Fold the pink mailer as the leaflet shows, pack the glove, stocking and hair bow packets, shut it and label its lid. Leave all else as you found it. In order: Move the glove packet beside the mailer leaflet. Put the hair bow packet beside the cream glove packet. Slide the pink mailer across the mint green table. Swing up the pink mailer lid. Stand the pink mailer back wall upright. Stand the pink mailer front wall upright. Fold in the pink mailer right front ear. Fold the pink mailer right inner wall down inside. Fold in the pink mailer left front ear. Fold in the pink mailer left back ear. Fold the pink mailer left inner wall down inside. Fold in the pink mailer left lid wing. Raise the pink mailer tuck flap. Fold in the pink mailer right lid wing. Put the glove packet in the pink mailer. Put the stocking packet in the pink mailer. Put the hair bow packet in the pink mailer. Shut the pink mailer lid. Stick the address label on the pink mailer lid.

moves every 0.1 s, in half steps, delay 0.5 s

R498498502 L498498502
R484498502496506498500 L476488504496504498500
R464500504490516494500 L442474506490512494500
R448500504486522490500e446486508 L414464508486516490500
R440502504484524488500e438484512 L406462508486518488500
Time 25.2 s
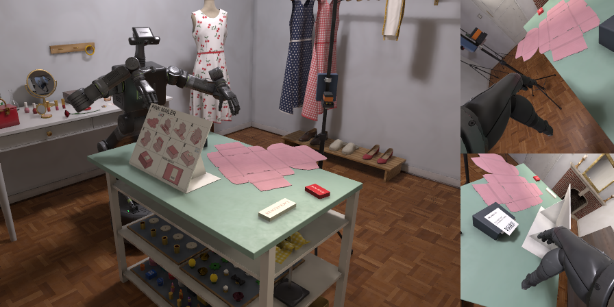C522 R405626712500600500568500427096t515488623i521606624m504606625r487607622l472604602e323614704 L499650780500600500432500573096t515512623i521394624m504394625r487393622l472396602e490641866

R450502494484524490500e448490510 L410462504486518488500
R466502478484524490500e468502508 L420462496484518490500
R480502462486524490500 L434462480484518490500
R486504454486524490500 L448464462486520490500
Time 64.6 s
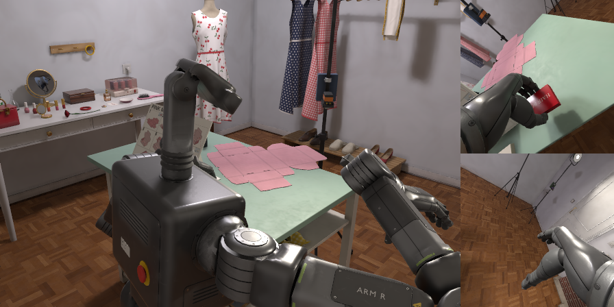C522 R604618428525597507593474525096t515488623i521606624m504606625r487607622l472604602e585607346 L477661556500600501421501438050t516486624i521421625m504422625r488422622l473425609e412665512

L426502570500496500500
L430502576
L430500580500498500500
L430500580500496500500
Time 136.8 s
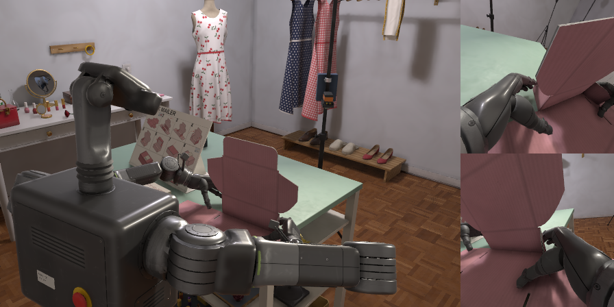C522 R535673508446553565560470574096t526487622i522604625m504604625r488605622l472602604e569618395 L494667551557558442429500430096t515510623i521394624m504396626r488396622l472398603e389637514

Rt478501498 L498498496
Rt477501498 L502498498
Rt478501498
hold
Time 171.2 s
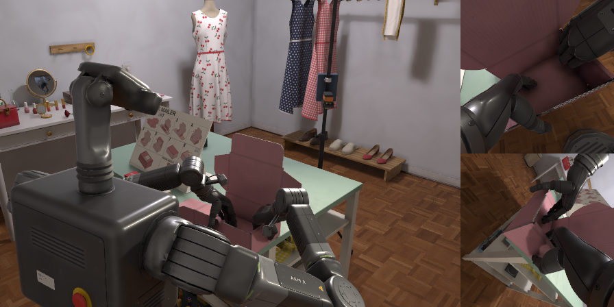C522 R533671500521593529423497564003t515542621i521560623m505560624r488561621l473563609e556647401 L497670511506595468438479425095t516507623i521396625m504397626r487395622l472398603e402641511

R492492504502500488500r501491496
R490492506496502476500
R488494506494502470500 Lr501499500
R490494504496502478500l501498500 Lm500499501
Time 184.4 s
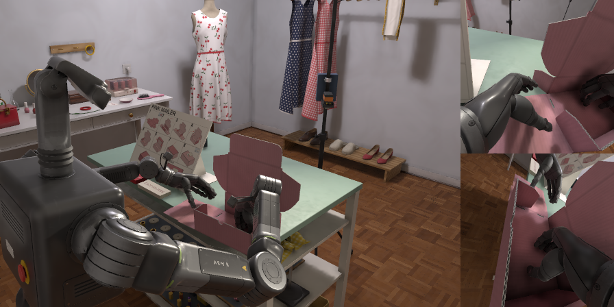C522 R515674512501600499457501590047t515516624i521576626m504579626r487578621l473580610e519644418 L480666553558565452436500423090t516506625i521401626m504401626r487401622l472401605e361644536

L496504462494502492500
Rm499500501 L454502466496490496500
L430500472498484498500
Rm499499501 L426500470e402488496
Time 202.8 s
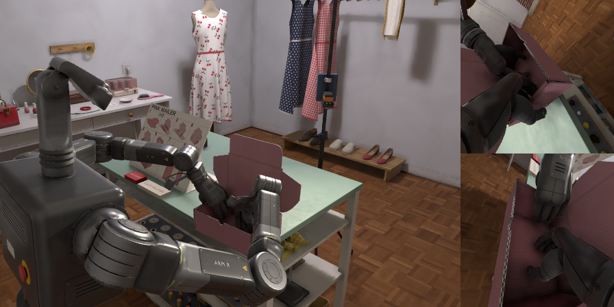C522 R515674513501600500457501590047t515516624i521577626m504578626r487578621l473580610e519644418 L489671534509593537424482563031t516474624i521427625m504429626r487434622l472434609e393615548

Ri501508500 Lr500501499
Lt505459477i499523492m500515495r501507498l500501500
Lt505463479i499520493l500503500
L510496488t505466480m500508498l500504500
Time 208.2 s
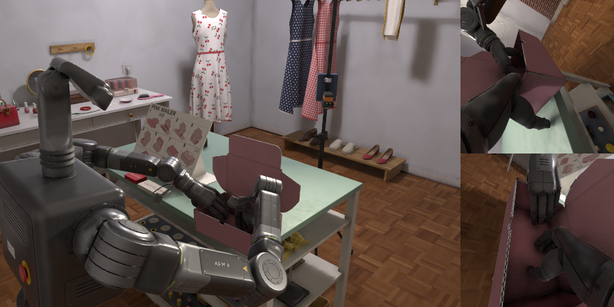C522 R515674512501600500457501590047t515516624i522578625m505577625r487578621l473580610e519644418 L488674535535588531423508563083t515503625i521405626m504406625r487407622l471405607e378621548

L492410498498500520500e526444502
Ri500507501 L496450498
Ri500507501 L500484500500500504500
L500502502
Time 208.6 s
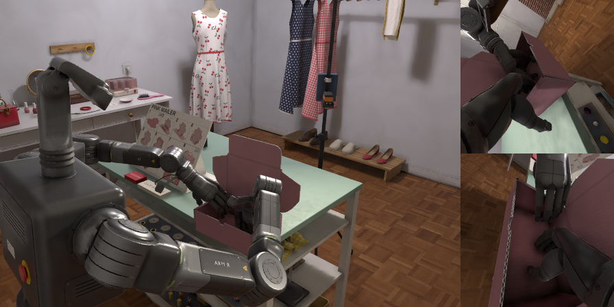C522 R515674512501600499457501590046t515516624i521578625m504576625r487578621l473580610e519644418 L488666535527591532423501563085t515504624i521404626m504404625r487404622l473404606e382616549

Rm500502500
hold
hold
Ri500507500m501501500 L478492520490488500500
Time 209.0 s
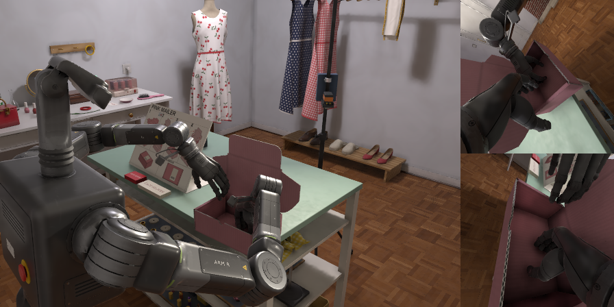C522 R515674512501600499457501590047t515516624i521578626m504577626r487578621l473580610e519643418 L486649534516594531423492564083t515502624i521404626m504404625r487404622l473404606e386606550

L454484538480476500500
L440480550474472500500
Ri500506501m501500501 L440480548472472500500
L442480548474472502500
Rm500500501 L442482546474472502500
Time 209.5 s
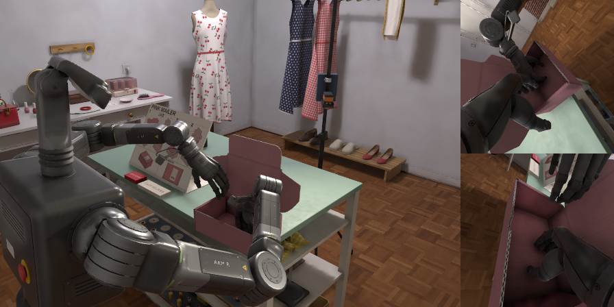C522 R515674512501600500457501590048t515516624i521578626m503579625r487578621l473580610e519644418 L486649534516593532423491564083t515502624i521404626m504404625r487404622l473404606e386606550

L450484540474472502500
Rm500500501 L460486534474472500500
L474490528474472498500
L484494522474474498500
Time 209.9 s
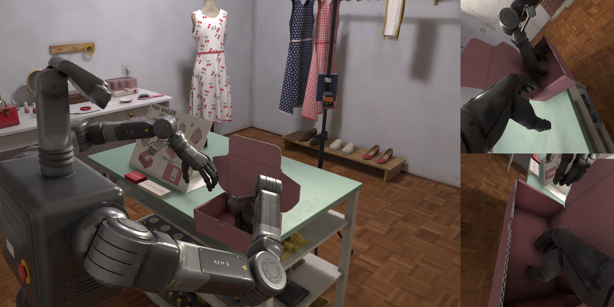C522 R515674512501600499457501590047t515516624i521578625m504578625r487578621l473580610e519644418 L475645542512598519413501550083t515502624i521404626m504404625r487404622l473404606e374606550

L492498518472474496500
Rm500500501 L498500518472474494500
L504502518472474494500
L508502516472474496500
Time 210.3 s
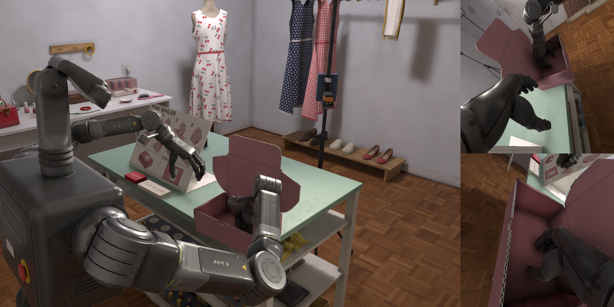C522 R515674513501600499457501590047t515516624i521578625m504578625r487578621l473580610e519644418 L464642550509600502405508531083t515502624i521404626m504404625r487404622l473404606e363606548

L512502516474474496500
L514506516474474494500
L514506514472474494500
L514506512472476494500e498500500
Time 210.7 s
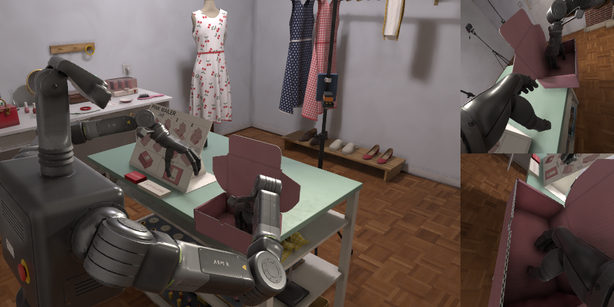C522 R515674513501600499457501590047t515516624i521577625m504578625r487578621l473580610e519644418 L462641554513598485402515510083t515502624i521404626m504404625r487404622l473404606e358607547

L516506508472476494500e494484500
Ri500508501m501500501 L516504508474474494500e492462500
L514504508474474494500e496452500
L514504510472474494500e500456500
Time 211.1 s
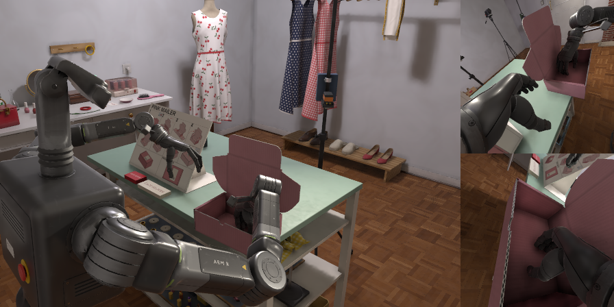C522 R515674513501600499457501590047t515516624i521577625m504578625r487578621l473580610e519644418 L464642557521593470402518489083t515502624i521404626m504404625r487404622l473404606e357609547

L516508512472474494500e508466502
L520510510472474494500e510472502
L522508506474474494500e510480502
L522508502474474494500e512480502
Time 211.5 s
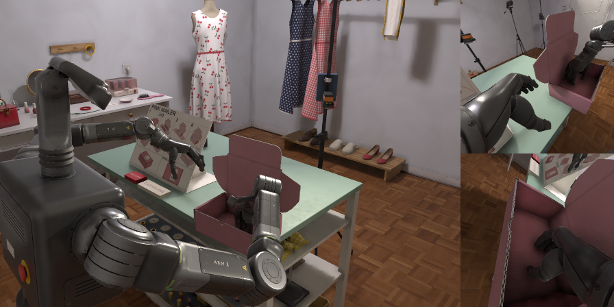C522 R515674513501600500457501590047t515516624i521577625m504578625r487578621l473580610e519644418 L467643558532584456407518468083t515502624i521404626m504404625r487404622l473404606e356606547

Rm500500501 L520508498472474494500e512482502
L520506496472474494500e510490502
Ri500508501 L520506490476478496500e510496502
L524504484480482496500e510492502
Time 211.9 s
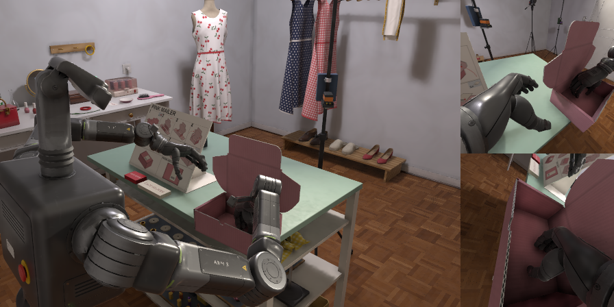C522 R515674513501600500457501590047t515516624i521577625m504578625r487578621l473580610e519644418 L470643560544573448416514448083t515502624i521404626m504404625r487404622l473404606e357598547

L536500468488488496500e524482504
Ri500509501 L546502456
L536500466
L516502486500500502500
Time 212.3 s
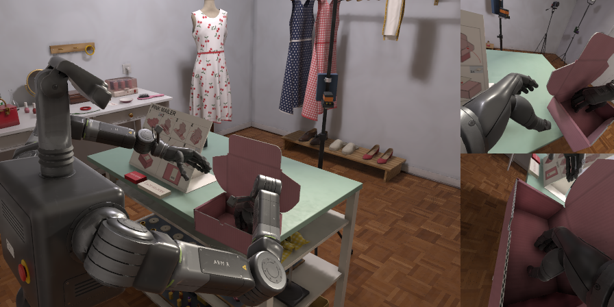C522 R515674513501600500457501590047t515516624i521577625m504578625r487578621l473580610e519644418 L475644560557560444427506432083t515502624i521404626m504404625r487404622l473404606e359595547

hold
Ri501509501
hold
L492498486500498500500
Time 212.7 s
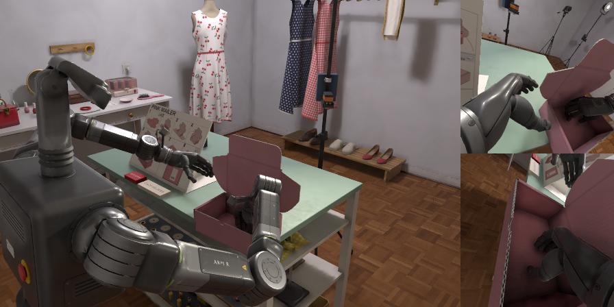C522 R515674513501600499457501590047t515516624i521577625m504578625r487578621l473580610e519644418 L481644554564553444434501425083t515502624i521404626m504404625r487404622l473404606e364592548

L476498464500496500500
L468498442500494500500
L474500430500490500500i500501500e468496492
L492500426500490500500i500503500e482508500
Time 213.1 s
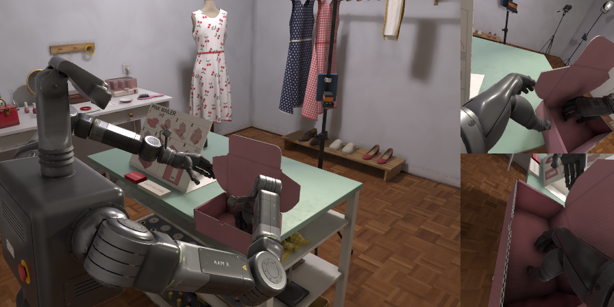C522 R515674512501600500457501590047t515516624i521577626m504578625r487578621l473580610e519644418 L483645552564553444434500425083t515502624i521404626m504404625r487404622l473404606e366591548

L510500424500490500500e502524502
Rm499500500 L528500428500490500500i501505501e520530510
L544500438500490500500i501505501e542534514
L558500448500490500500i501506501e560536516
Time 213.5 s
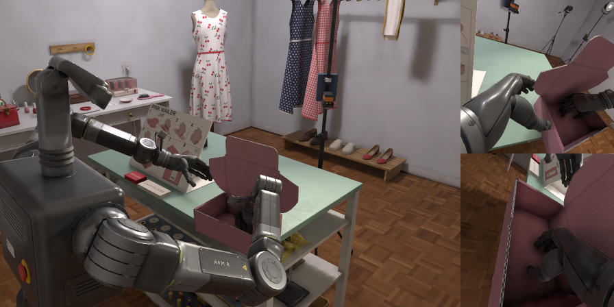C522 R515674513501600500457501590047t515516624i521577626m504578625r487578621l473580610e519644418 L479645546565553446436500423084t515502624i521402625m504404625r487404622l473404606e361590547

L568498462500490500500e570538514
L574500478498490500500i501505501e576538510
L578500496500490500500e576528506
Ri500509500 L574502514500490500500i501501501e572514502
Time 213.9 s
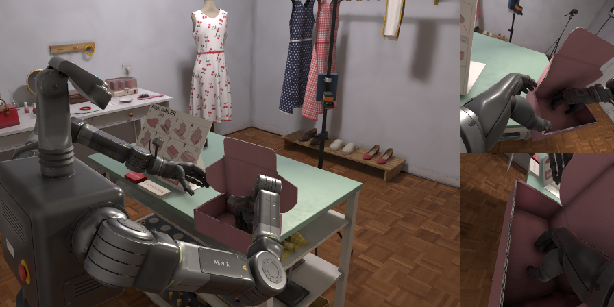C522 R515674513501600499457501590047t515516624i521577626m504578625r487578621l473580610e519644418 L479645532570553452443500418085t515502624i520401624m504404625r487404622l473404606e360593547

L568500532500490500500i501499500
Rm501500500 L550500534i501497500
Ri501509501 Li500497499m500498500
Rm501499501 L508500506i499497499
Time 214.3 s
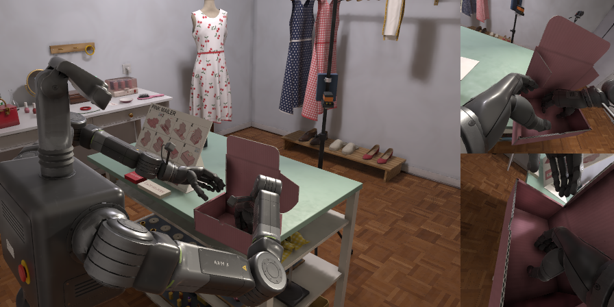C522 R515674512501600499457501590047t515516624i521578626m503578625r487578621l473580610e519644418 L491644525573553457450500414082t515502624i520407625m504404625r487404622l473404606e373600550

Lm501496500
L488502494500502500500m501495500e486516500
Ri501508501 L462502478500506500500m501494500
L436502474500510500500
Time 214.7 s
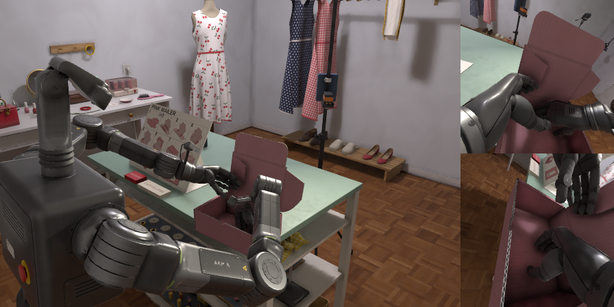C522 R515674512501600499457501590047t515516624i521578625m503578625r487578621l473580610e519644418 L505645529576553462455500411081t515502624i522407626m504407625r487404622l473404606e385602550

Ri500508501 L422500482500512500500
L416500498500512500500m500501500
L416500512500512500500m500502500
L420500530500510500500m500502500e400482482
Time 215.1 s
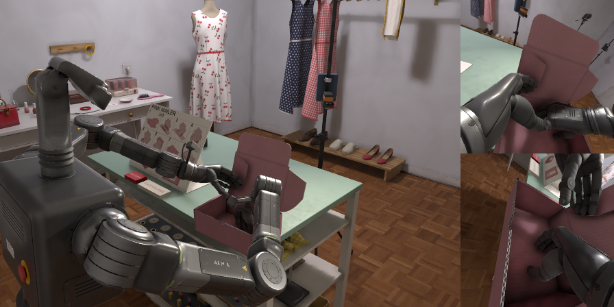C522 R515674512501600500457501590048t515516624i521578625m504578625r487578621l473580610e519644418 L505644529576553462455500411082t515502624i521404625m504407625r487404622l473404606e385603550

Ri500508501 L424500544498508500500e410480476
L426500554498506500500e414478472
L428500558500506500500
L444498548
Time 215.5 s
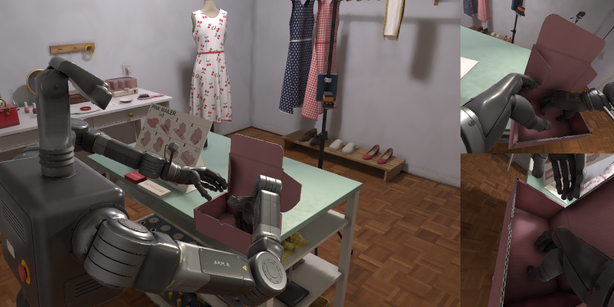C522 R515674512501600500457501590047t515516624i521578625m504578625r487578621l473580610e519644418 L490645526573553457449500414084t515502624i521405625m504402625r487404622l473404606e370604550

L474498524500502500500
hold
L504502500
hold
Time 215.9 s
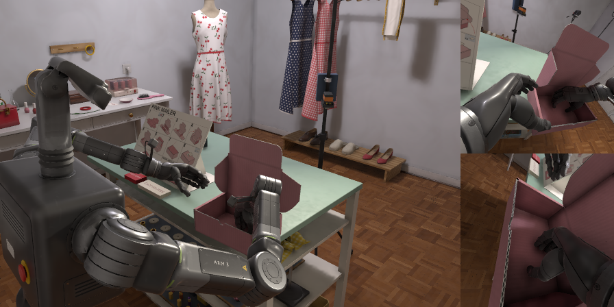C522 R515674512501600500457501590047t515516624i521578625m504578625r487578621l473580610e519644418 L474645533570553453444500417083t515502624i521404625m504403625r487404622l473404606e351601545

hold
hold
hold
L504502500
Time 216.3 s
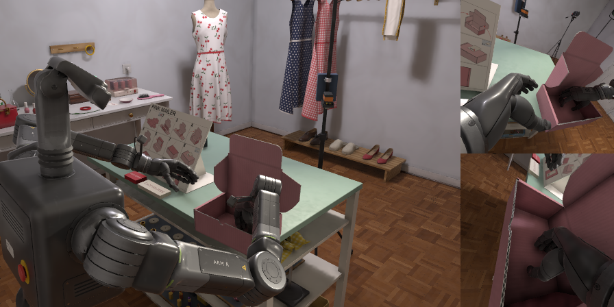C522 R515674512501600499457501590047t515516624i521578625m504577625r487578621l473580610e519644418 L466644540570553452443501418083t515502624i521404625m504404625r487404622l473404606e344599542

Ri501508501m500501500
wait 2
R500496492 L496494500510506510500t500497500i500504500m500503500r500503500l500511503
R500460490492500498500e502490506 L488488498520512520500t500491500i500510500m500508500r500508500l500513503e502454496
R498428490498500498500e518466504 L484482496526514524500t500488500i500513500m500512500r500512500e500450494
R498408486502504500500i500496499 L480484490528516524500t500488500i500513500m500512500r500512500l500506500e500466494
